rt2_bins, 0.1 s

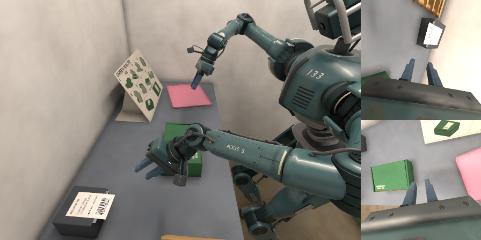R 469 -197 220, 42 17 -89, 6 -99 -16, 22. L 640 249 156, 73 -6 -69, 69 -4 73, 32. Base. Camera 545 628 615, -2 -81 -58, -100 1 2

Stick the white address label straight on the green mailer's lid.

0 128 128 128 128 128 128 204 139 141 128 128 121 127 181 128 128 128
